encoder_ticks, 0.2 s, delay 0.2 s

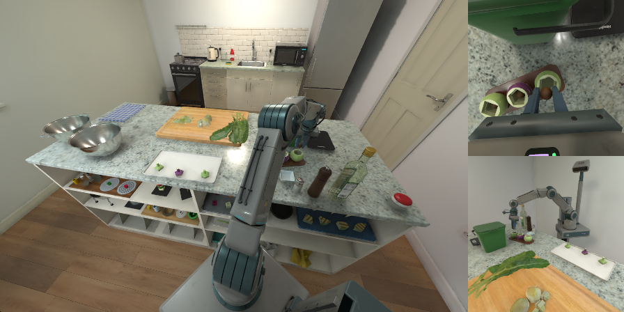R joints 65 44 -24 70 23 62 -34, 211 -640 110, 9 -14 -99, -83 -56 0, 24. Torso joints 529. Base. Head -45 42. Camera -18 90 638, 53 -52 -67, -70 -71 0
2783,2549,1777,2841,2309,2751,1657,24,529,0,0,2048,1541,2524

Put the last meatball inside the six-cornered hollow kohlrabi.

2787,2553,1777,2843,2312,2737,1654,23,529,0,0,2048,1541,2524
